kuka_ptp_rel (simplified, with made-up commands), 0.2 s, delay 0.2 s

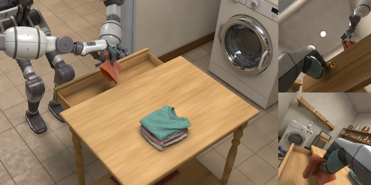R joints 140 43 -111 118 56 -9 39, 695 84 915, 20 47 -86, 36 78 51, 4, tips 24 42 154, 28 67 154, 6 65 154. L joints 14 53 -30 118 -116 -71 137, 539 300 724, 100 1 0, 0 1 -100, 0, tips 20 -57 151, 30 -65 153, 5 -60 152. Torso joints 280. Base. Camera 1979 -773 2073, -58 47 -66, 61 79 3

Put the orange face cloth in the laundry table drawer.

R: PTP_REL {A1 -0.15, A2 -2.66, A3 -2.47, A4 -2.07, A5 -0.90, A6 6.33, A7 -0.79}
R: GRIP(0.0)
L: PTP_REL {A1 0.03, A2 -0.02, A3 -0.01, A4 0.01, A5 0.00, A6 0.05, A7 -0.05}
